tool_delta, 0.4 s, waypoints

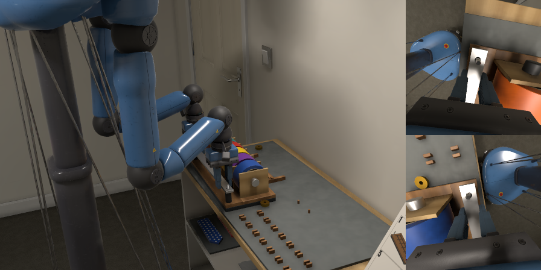R 18 731 1416, 0 100 0, -95 0 -30, 25. L -68 731 1687, 0 100 0, 95 0 30, 25. Base. Camera 814, -2 37 93, 100 7 0

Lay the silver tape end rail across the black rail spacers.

R500500499500500500515 L500500500500500500515 B500500500
